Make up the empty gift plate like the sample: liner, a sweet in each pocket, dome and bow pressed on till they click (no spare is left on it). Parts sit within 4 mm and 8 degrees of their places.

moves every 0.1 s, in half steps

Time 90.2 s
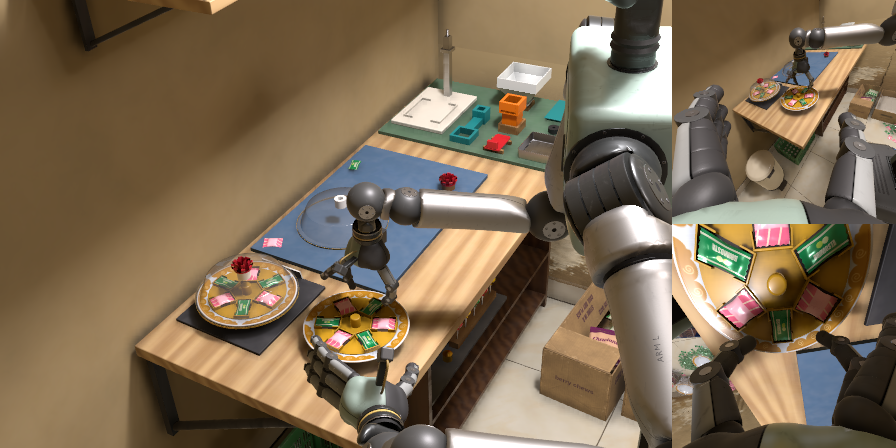C535 R494787599496600503420495560085t500451646i523602629m500553647r477602630e586743596 L494721479487521597595532506126t500576645i523426647m500426647r477426647e581695400

Rt500471503
Rt500481498
Rm500504499
hold
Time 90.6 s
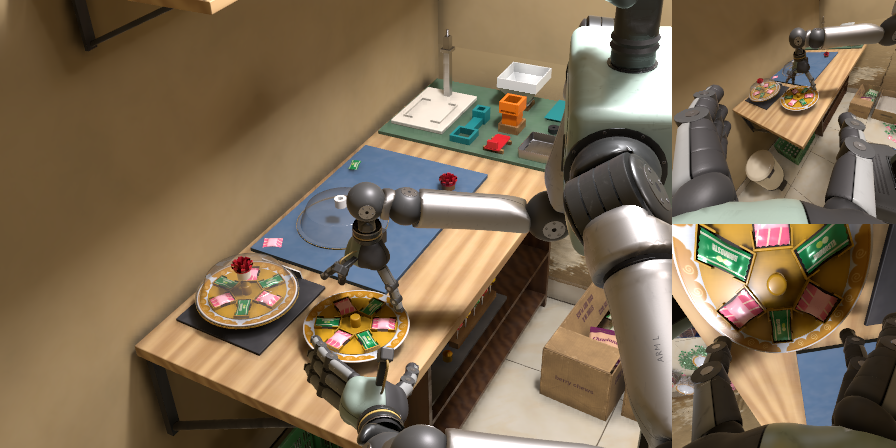C535 R494787599496600503420495560126t500426645i523602629m500573647r477602630e586743596 L494721479487521597595532506126t500576645i523426647m500426647r477426647e581695400

R501496501t500501500m500499500
R503482503t500505500m500495500
R501464510500504503500t500509500m500492500
R495456538500516508500t500510500m500490500
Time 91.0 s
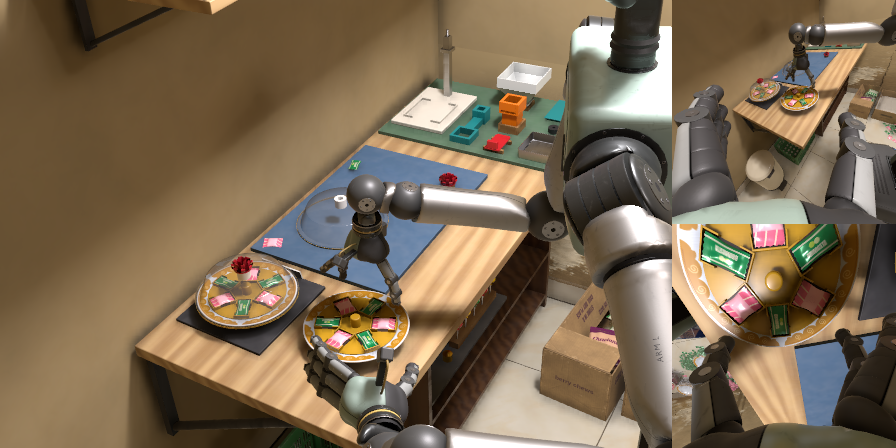C535 R494782601494600503422493562117t500432646i523602629m500567647r477602630e585743596 L494721479487521597595532506126t500576645i523426647m500426647r477426647e581695400

R491458569500530514500t500510499m500490499
R489468593501542518500t500508499m500490499 L503498503
R486480604501548521500t500506500m500490500
R484488608501550524500t500505500m500490500
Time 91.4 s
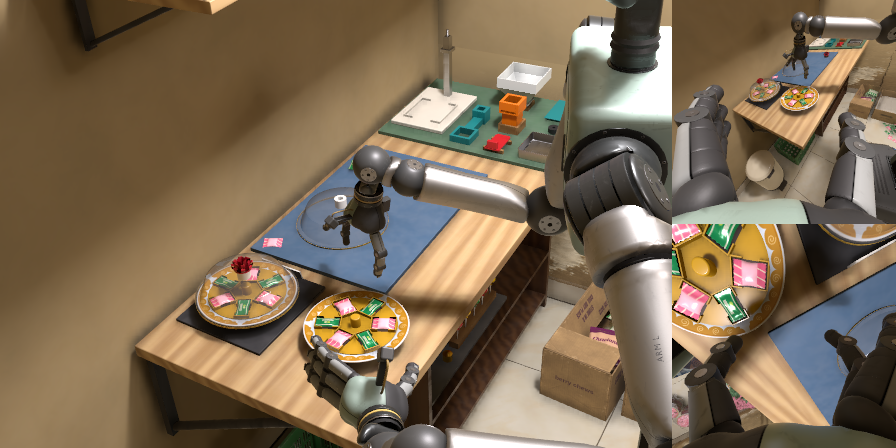C535 R490776621482598507447484584095t500441645i523602629m500554647r477602630e586743600 L494721479487521597595532506126t500576645i523426647m500426647r477426647e581695400

R484492606499550525500t500506500m500489500
R484496606499550525500t500508500m500488500
R484498603501548524500t500508499m500488500
R486500601501546524500t500508499m500488500
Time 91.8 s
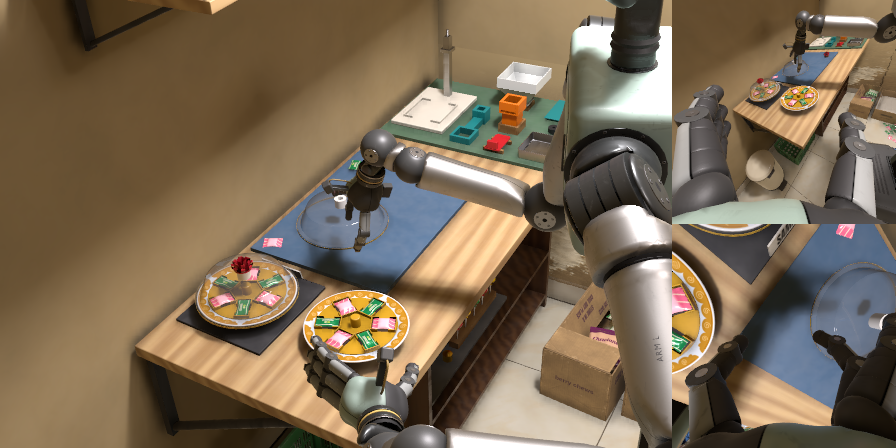C535 R486775645468594516485479597074t500449645i523602629m500540647r477602630e586743603 L494721479486521597595532506126t500576645i523426647m500426647r477426647e581695400

R486500601501544527500t500508500m500488500
R484502600499544528500t500509500m500490500e483498500
R484502603496546528500t500509500m500495500e476494501
R484504600496544528500t500509500m500496500e466492496
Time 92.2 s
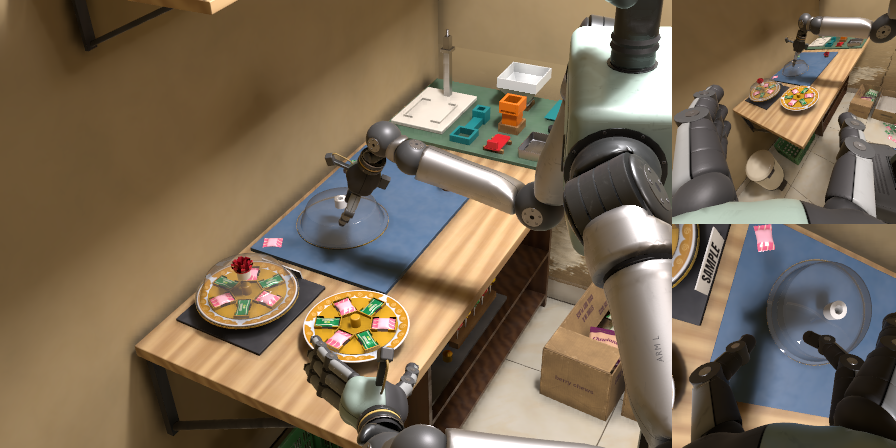C535 R483776664459588525518481597056t500457645i523602629m500530647r477602630e582742603 L494721479486521597595532506126t500576645i523426647m500426647r477426647e581696400

R484504603498544530500t500510500m500498500e458488493
R485508594498538527500t500511500e458486499
R486510582498530521500t500502500i500499501m500495499
R491512558498518513500t500501500i500496503m500494499r500497502
